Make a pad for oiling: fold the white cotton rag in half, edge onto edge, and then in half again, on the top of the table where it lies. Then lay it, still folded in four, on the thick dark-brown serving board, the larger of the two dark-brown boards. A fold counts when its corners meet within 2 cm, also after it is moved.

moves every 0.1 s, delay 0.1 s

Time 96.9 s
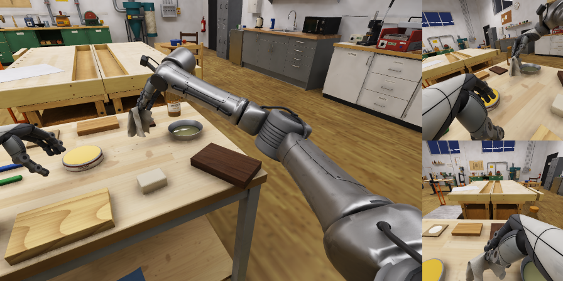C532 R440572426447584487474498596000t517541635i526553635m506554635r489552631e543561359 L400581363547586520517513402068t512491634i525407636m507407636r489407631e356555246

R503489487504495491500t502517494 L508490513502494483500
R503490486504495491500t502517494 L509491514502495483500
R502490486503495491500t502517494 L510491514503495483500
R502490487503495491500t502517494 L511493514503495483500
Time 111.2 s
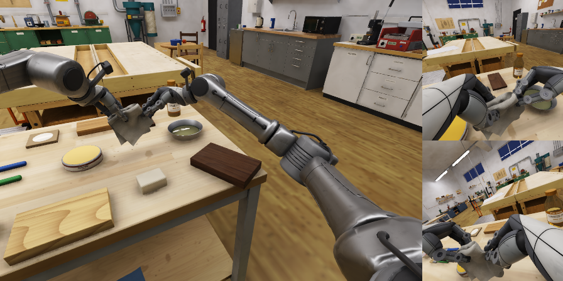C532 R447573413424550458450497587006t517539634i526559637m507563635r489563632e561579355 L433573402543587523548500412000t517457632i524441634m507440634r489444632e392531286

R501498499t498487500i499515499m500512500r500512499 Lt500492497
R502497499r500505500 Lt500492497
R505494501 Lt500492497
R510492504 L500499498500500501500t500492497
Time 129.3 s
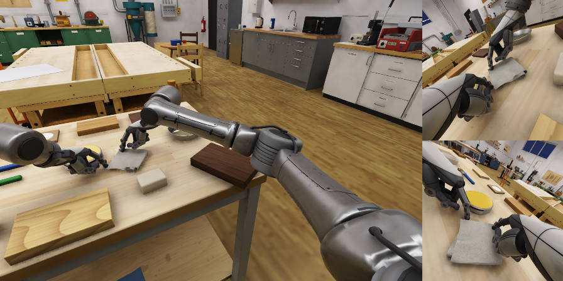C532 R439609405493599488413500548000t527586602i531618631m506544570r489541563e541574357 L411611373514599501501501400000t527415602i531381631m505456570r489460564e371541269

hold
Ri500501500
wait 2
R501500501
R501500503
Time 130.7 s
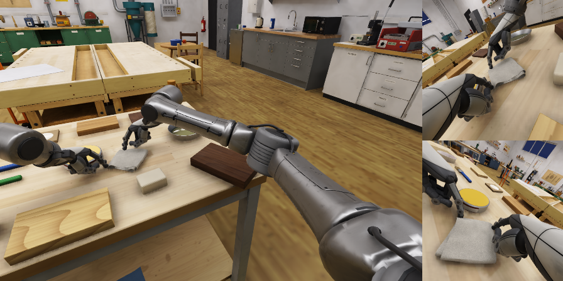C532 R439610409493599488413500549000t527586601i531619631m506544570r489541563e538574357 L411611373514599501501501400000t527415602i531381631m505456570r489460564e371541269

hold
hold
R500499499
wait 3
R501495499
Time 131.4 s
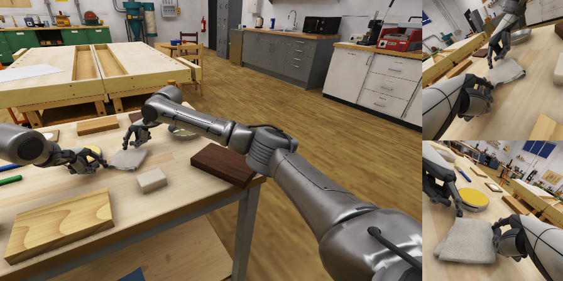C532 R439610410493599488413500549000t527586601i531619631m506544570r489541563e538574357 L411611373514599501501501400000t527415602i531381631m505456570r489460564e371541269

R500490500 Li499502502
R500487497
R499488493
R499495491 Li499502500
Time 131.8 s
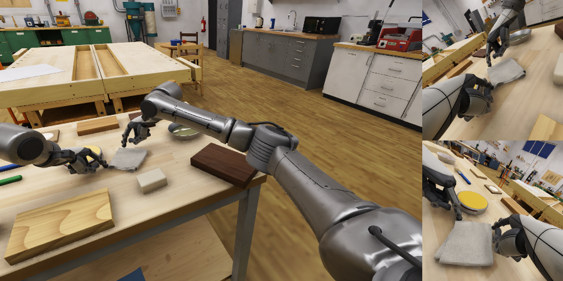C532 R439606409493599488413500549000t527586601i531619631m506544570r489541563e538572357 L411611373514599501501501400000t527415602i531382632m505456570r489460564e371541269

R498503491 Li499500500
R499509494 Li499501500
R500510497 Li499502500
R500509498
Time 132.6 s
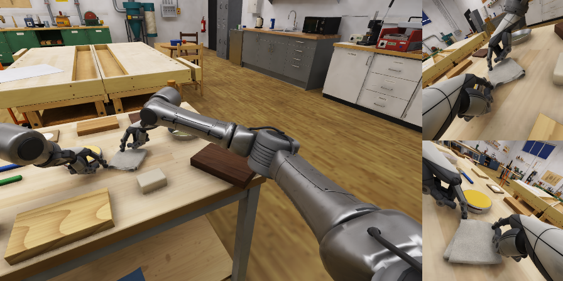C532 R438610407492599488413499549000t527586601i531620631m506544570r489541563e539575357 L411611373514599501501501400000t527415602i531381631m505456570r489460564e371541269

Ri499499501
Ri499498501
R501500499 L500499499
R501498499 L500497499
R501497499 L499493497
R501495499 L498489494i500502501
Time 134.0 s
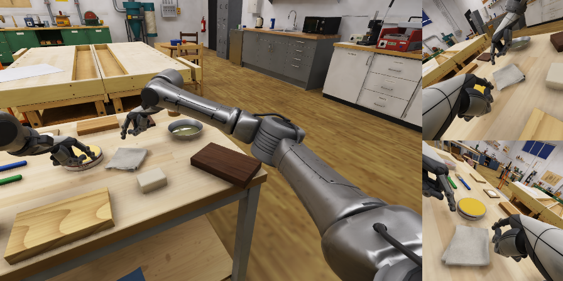C532 R441597408493599488413500549000t527586602i531619631m506544570r489541563e541567358 L409597365514599501501501400000t527415602i531381632m505456570r489460564e367533261

hold
R501499499
L501499498
hold
hold
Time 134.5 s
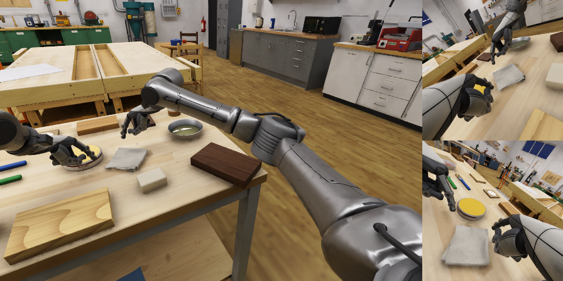C532 R441597408493599488413500549000t527586601i531619631m506544570r489541563e541567358 L409597365514599500501500400000t527415602i531381632m505456570r489460564e367533261

Rt498493509i499499500m500499503r500499501
Rt493470526i497497502m500498521r500496515
Rt487440534i495495503m500527555r499509548
Rt484417523i495495503m501562560r498550565
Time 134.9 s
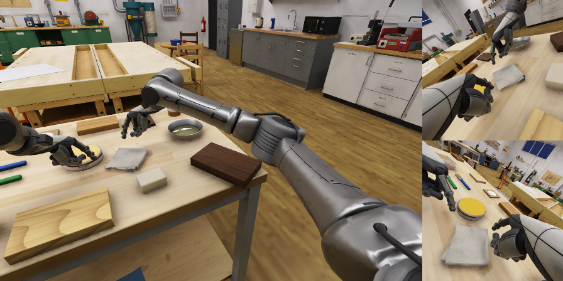C532 R441597408493599488413500549000t523570619i529617632m505540582r490537572e541567358 L409597365514599500501500400000t527415602i531381632m505456570r489460564e367533261

Rt489437509i497496502m501561542r499568551
Rt494460497m501546512r500562520
Rt498483496m500520500
Rm500510499r501513498
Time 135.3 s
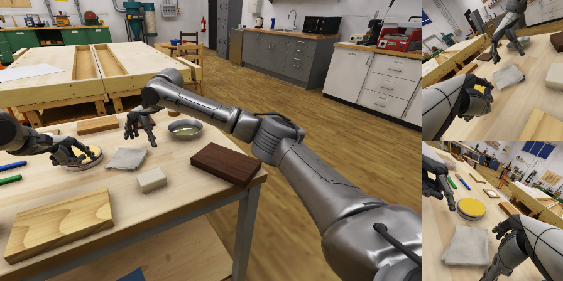C532 R441597408493599488413500549101t509493634i525613635m506609636r488608632e541567358 L409597365514599500501500400000t527415602i531381632m505456570r489460564e367533261

Rt500498500i500498501m500498500r500501499
R500499498501499500500t501504500i500495500m500492500r500495499
R500500497501498500500t501508501i500492501m500489500r500490500
R501500497501497501500t502511501i500491500m500489500r500490500
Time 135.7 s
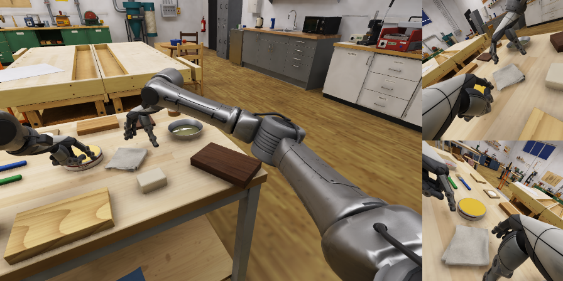C532 R441597408493599488412500548099t509492633i525608636m506606635r488607631e541567358 L409597365514599500501500400000t527415602i531381632m505456570r489460564e367533261

R501500496502496501500i500490500m500489500r500489500
R500500495502495500500i500489500m500489500r500489500
R500500495502494500500t501502498i500490500m500489500r500489500
R500500495502494501500t501505499i500490500m500489500r500489500
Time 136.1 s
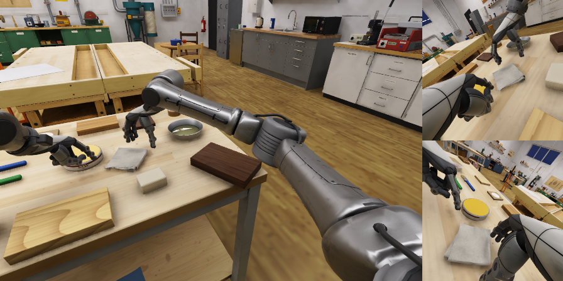C532 R441597406494599490409498542075t511502634i525595636m506592635r489593631e541567358 L409597365514599500501500400000t527415602i531381632m505456570r489460564e367533261

R500500495502494501500t501508500i500489500m500489500r500489500
R500500495502494501500t502510500i500489500m500495500r500494500
R500500494503494501500t502511500i500495500m500495500r500495500
R500501494503494501500t502511500i500495500r500496500
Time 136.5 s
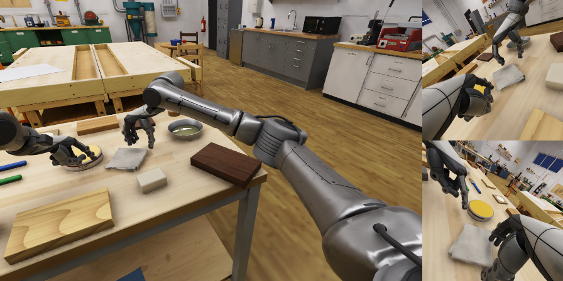C532 R440598405493600493406496533054t512512634i525582636m506581635r489582631e542568358 L409597365514599500501500400000t527415602i531381632m505456570r489460564e367533261

R500500494502493501500t502510500i500496500
R500500495502493500500t500503500i500495500m500498500
R500501495502494500500i500498500m500499500
R500501494502494501500t500501500
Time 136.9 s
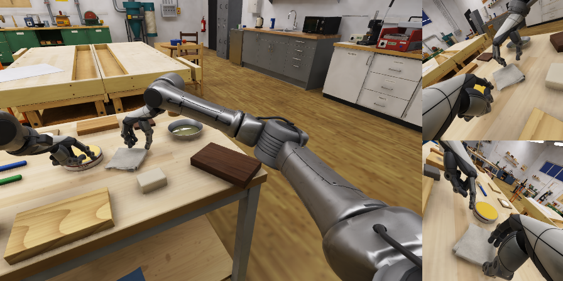C532 R440599403493600496403494522040t514521634i525577636m506577635r489578631e543569358 L409597365514599500501500400000t527415602i531381632m505456570r489460564e367533261

R500501494502494501500t500503500i500499500m500499500
R501501495502494501500t501509499i500496499m500498499
R500500495502494501500t500502500i500501500m500501500
R500500495502495500500i500502500
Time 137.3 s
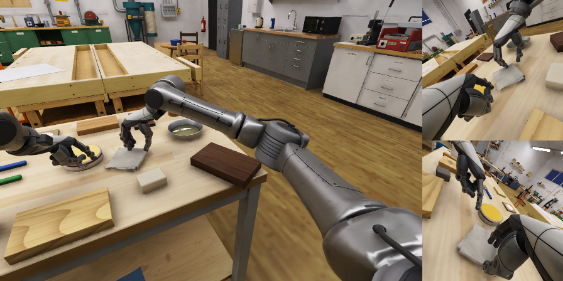C532 R440599401491600499401492513033t515526634i525575635m506576635r489578631e544570358 L409597365514599500501500400000t527415602i531381632m505456570r489460564e367533261

R500500496502496500500
R500500497501497500500
R500499497501497500500
hold
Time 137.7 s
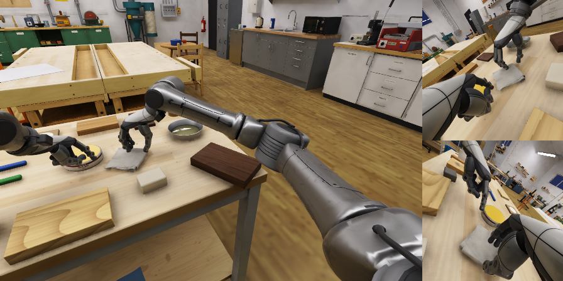C532 R439600400492600500401492508038t514524634i525578636m506578635r489578631e544571358 L409597365514599500501500400000t527415602i531381632m505456570r489460564e367533261

hold
hold
R501504499
R501508499500500499500
R501513499500500498500
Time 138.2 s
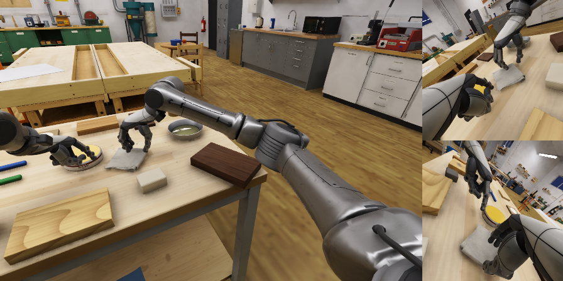C532 R440601400492600501401492507038t514524634i525578636m506578635r489578631e543571358 L409597365514599501501500400000t527415602i531381632m505456570r489460564e367533261

R501515499500500498500
R501513499500500498500
R501509499
R501506499
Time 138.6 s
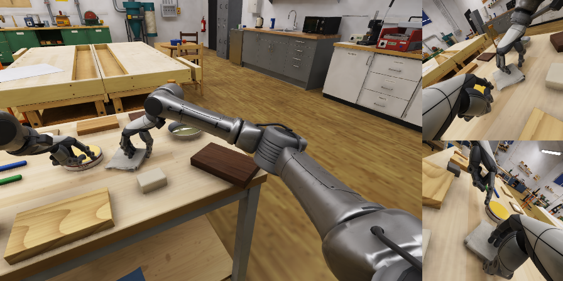C532 R440607400495600500400495507038t514524634i525578636m506578635r489578631e543574357 L409597365514599500501500400000t527415602i531381632m505456570r489460564e367533261

R501504499
R501503499
Rm501499500
hold
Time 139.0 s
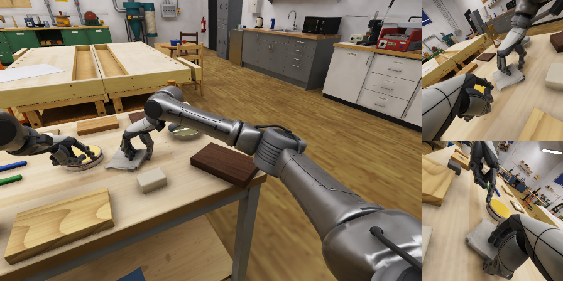C532 R440608400495600501400495507038t514524634i525578636m507578635r489578631e543574357 L409597365514599501501500400000t527415602i531381632m505456570r489460564e367533262

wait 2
R499502499500500501500t500500501i500498500m500498500r500498500
R498502499t501504500i500494500m500495500r500495500
R498503500500500502500r500495500
R497503500t501506500i500494500m500495500r500495500
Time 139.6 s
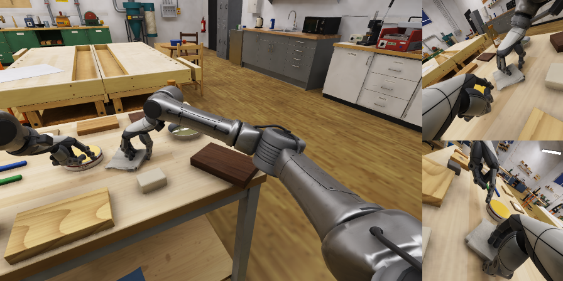C532 R439608400494600501400494507035t514523634i525574636m507574635r489575631e542574357 L409597365514599501501500400000t527415602i531381632m505456570r489460564e366533262

R497503499i500494500m500495500r500495500
R497503499500500502500t501506500i500494500m500495500r500495500
R497503499t501507500i500494500m500495500r500495500e498502499
R497504499500500502500t501508500i500494500m500495500r500495500e498502499
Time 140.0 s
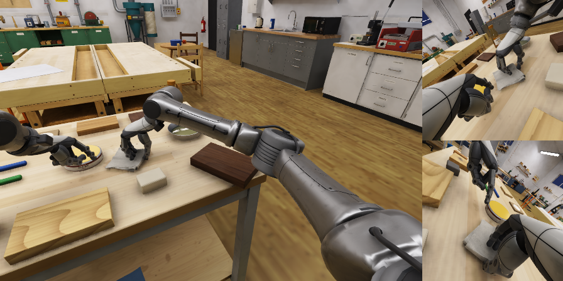C532 R438608400493600501401493507026t514525635i525566636m507568635r489568631e541574357 L409597365514599501501500400000t527415602i531381632m505456570r489460564e366534262

R496504499500500502500t501508500i500494500m500495500r500495500e497503499
R496504499500500502500t502510499i500494500m500495500r500495500
R496504499500500502500t502511499i500494500m500495500r500495500
R497504499500500502500t502510499i500493500m500495500r500495500 L500499500
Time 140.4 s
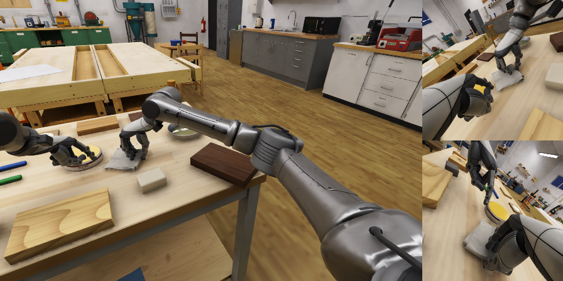C532 R436608401491600501401491507014t515531635i525559636m507562635r489562632e541574357 L409597365514599501501500400000t527415602i531381632m505456570r489460564e366534262

R498504499500500502500t501508499i500493499m500494500r500494500
Rt501508499i500493498m500494499r500494500
Rt501508499m499494499r500494500
Rt501508499m499494499r500495500
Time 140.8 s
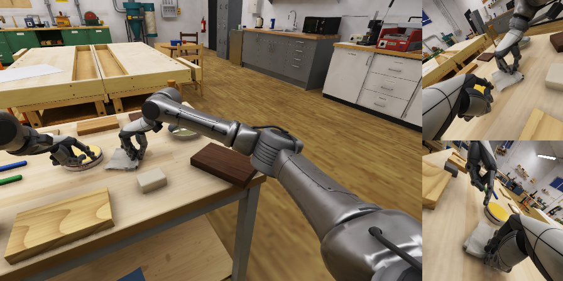C532 R436608401490599501401490507003t516535635i526552635m507556636r489555632e541574357 L409597366514599501501500400000t527415602i531381632m505456570r489460564e366533262

hold
Rt501511497i499498499m500498498
Rt502518495i498494498m500496497
Rt503522492i497491496m500495497
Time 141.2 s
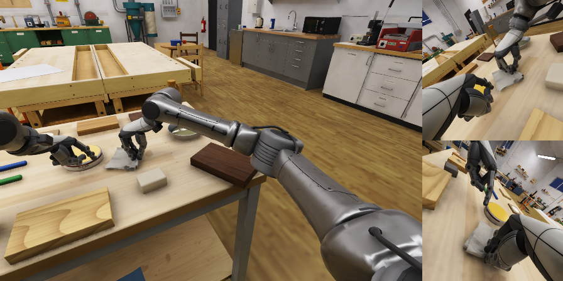C532 R436608401490599501401490507000t516536635i525552635m506554635r489552632e541574357 L409597366514599501501500400000t527415602i531381632m505456570r489460564e367533262

Rt502521493
Rt502521493
Rt502521493i497492497
Rt502521493
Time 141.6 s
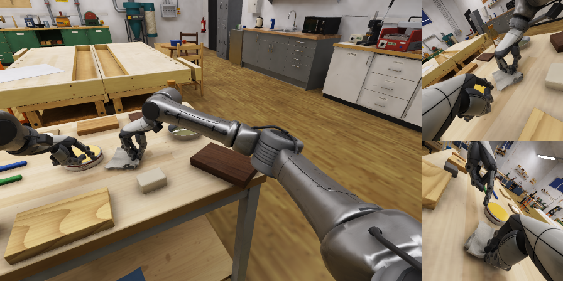C532 R436608401490599501401490507000t516538635i525552635m507555635r489552632e541575357 L409597366514599501501500400000t527415602i531381632m505456570r489460564e366533262

Rt502520493
Rt502520493i498491496
Rt502521493
R500502499t502521493
R500498499t502520493
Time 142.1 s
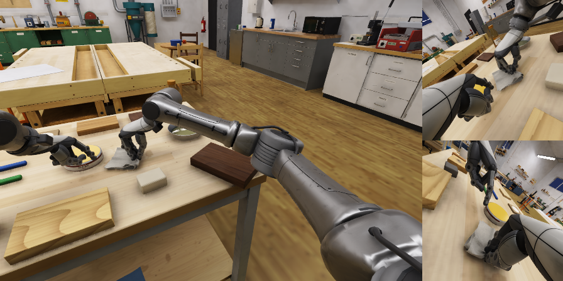C532 R436608401490599501401490507000t516538635i525552635m507555635r489552632e541575357 L409597366514599501501500400000t527415602i531381632m505456570r489460564e366533262

R498493499t502520493
R495485499500500499500t502520493
R493479499500500498500t502519493
R491476499500500498500t502519493
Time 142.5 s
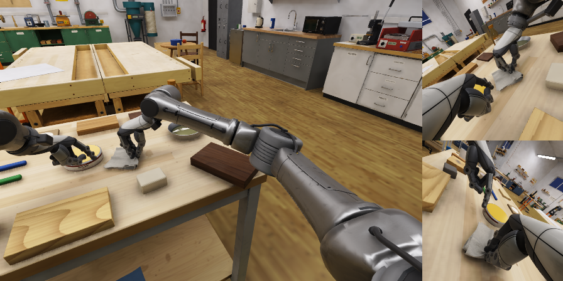C532 R435605400490600501401490507000t517539635i525552635m507554635r489552632e540573357 L409597365514599500501500400000t527415602i531381632m505456570r489460564e367533261

R491478499500500498500t502519493
R492482499500500498500t502519493
R495488499500500498500t502519493
R498494499t502519493
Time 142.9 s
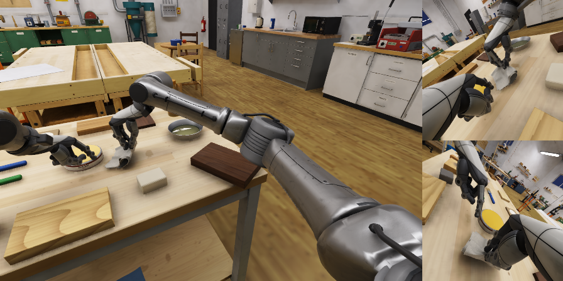C532 R431596400494600500400494507000t517539635i525552635m507554635r489552632e533565357 L409597365514599500501500400000t527415602i531381632m505456570r489460564e367533261

Rt502519493
R501499499t502519493
Rt502519493
R500496499t502519493
R498490499t502519493
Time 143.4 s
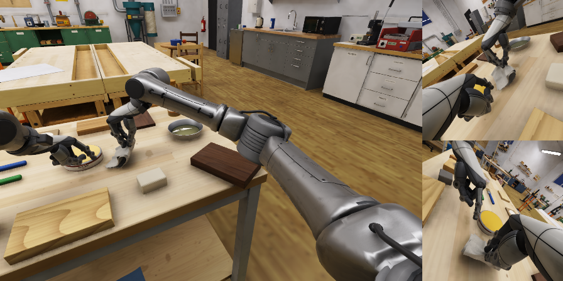C532 R430595401495600500400495507000t517539635i525552635m507554635r489552632e532565357 L409597365514599500501500400000t527415602i531381632m505456570r489460564e367533261

R496482500t502519493
R495473500t502519493
R500468500500502500500t502519493
R513469500500504499500t502519493
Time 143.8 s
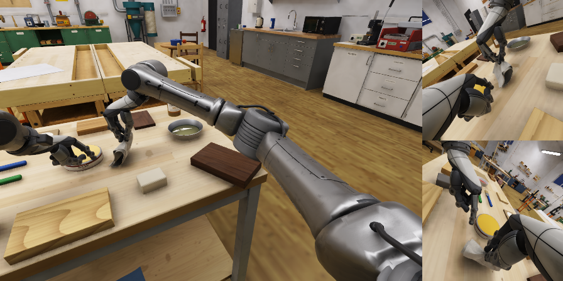C532 R428586401495600500400495508000t517539635i525552635m507554635r489552632e529559357 L409597365514599500501500400000t527415602i531381632m505456570r489460564e367533261

R529475501500507500500t502519493
R542484501500509500500t502519493e539496506
R549492501500510499500t502519493
R550494500499510499500t502519493
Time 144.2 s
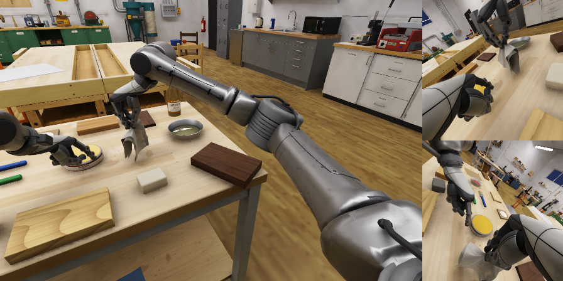C532 R439578402495600501402495517000t517540635i525552635m507554635r489552632e540556359 L409597365514599501501500400000t527415602i531381632m505456570r489460564e367533261

R550495500499510499500t502519493
R550494501499510499500t502519493
R550494501499510499500t502519493
R550494501499510499500t502519493
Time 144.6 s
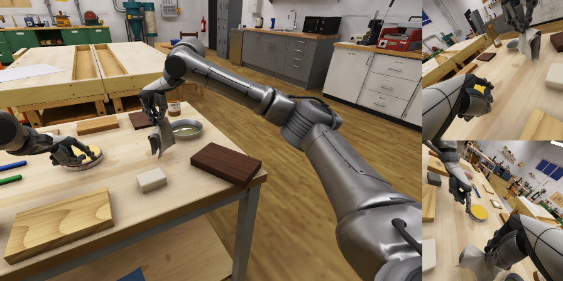C532 R460575402496600501405496532000t517540634i525552635m507554635r489552632e561557358 L409597365514599500501500400000t527415602i531381632m505456570r489460564e367533261

R550495500499510499500t502519493
R550494500500510499500t502519493
R548494500500509499500t502519493e538493488
R546494501499509499500t502519493e534492487
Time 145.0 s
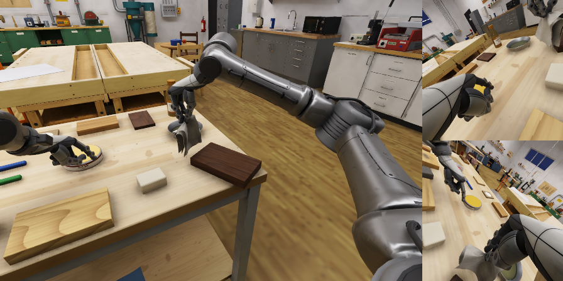C532 R484573403497600502412497547000t517540634i525552635m507554635r489552632e584555353 L409597365514599500501500400000t527415602i531381632m505456570r489460564e366533261

R538495500499508499500t502519493e527492488
R526496500499506499500t502518493
R515498499t502518493
Rt502518494
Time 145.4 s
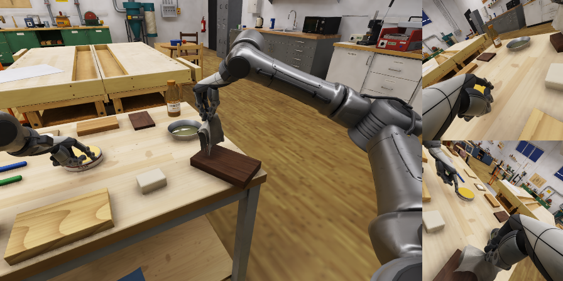C532 R498572404498600501417498556000t517540634i525552635m507554635r489552632e592553349 L409597365514599500501500400000t527415602i531381632m505456570r489460564e366534261

R501499499t502518494
Rt502518494
Rt502518494
Rt502518493
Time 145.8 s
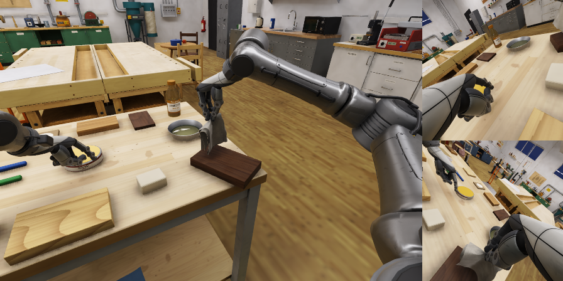C532 R500572404498600501417498556000t517540634i525553635m507554635r489552632e594552348 L409597365514599500501500400000t527415602i531381632m505456570r489460564e366534261

Rt502518493
R499499498t502518493
Rt502518494
Rt502518494
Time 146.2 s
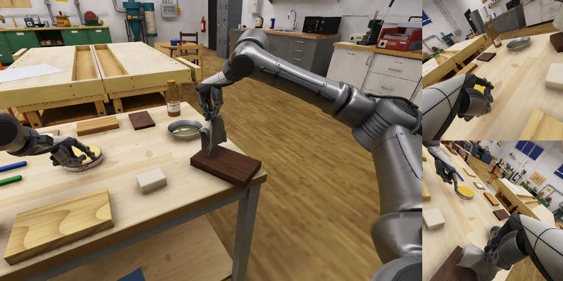C532 R500572403499600501417498556000t517540634i525552635m507554635r489552632e594552348 L409597365514599500501500400000t527415602i531381632m505456570r489460564e366534261

Rt502518494
Rt502518493
Rt502518493
Rt502518493
Rt502518494
R500499498501501502500t502518494
R502500496504501505500t502518494
R504501494506500507500t502518493
